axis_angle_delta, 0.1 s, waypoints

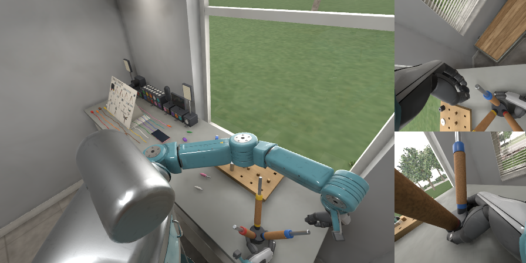R 458 156 17, -3 93 -36, 100 3 0, 60, tips 15 9 124, 23 85 125, 7 83 125. L 586 116 261, -39 19 -90, -92 -9 38, 15, tips 16 -30 124, 24 -60 126, 7 -61 125. Base. Camera 286 -167 863, -11 75 -65, 99 9 -6

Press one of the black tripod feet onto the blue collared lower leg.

right position: 0.0 0.0 0.0; gripper: 4.5; thumb: 0.1 1.9 -0.2; index: 0.0 -0.8 0.0; middle: 0.0 -1.0 -0.1
left position: 0.2 -2.5 0.0; rotation: -0.01 0.58 -0.82 2.4; gripper: 0.1; thumb: 0.1 -1.5 -0.4; index: -0.2 0.8 -0.2; middle: 0.0 0.7 -0.3
base: 0.0 0.0 0.0
